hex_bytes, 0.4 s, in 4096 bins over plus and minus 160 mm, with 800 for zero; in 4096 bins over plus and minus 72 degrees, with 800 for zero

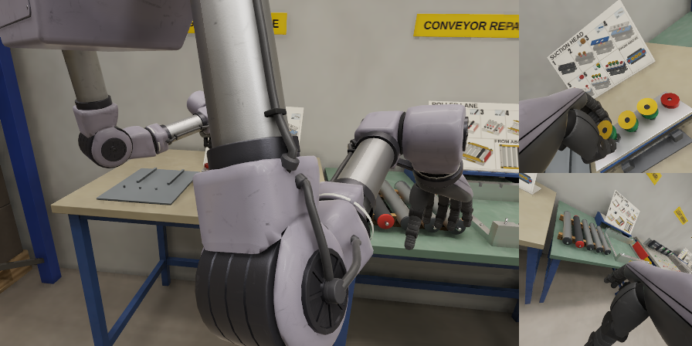R 300 278 495, 0 100 0, 71 0 71, 96, tips 15 -12 123, 26 105 124, 5 106 125, -16 106 122, -40 102 103. L -135 319 1048, 4 100 0, -12 1 -99, 21, tips 14 -29 124, 22 -66 125, 5 -64 125, -12 -42 56, -28 -40 51. Base. Camera 444, 1 33 94, 100 -2 0

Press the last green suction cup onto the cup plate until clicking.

8008008008008008000008008008008008008008008008008008008008008008007FE803845800800800F0480D7FB7FF7FF80D7FD8008008007FE7F47F4800800800800800800
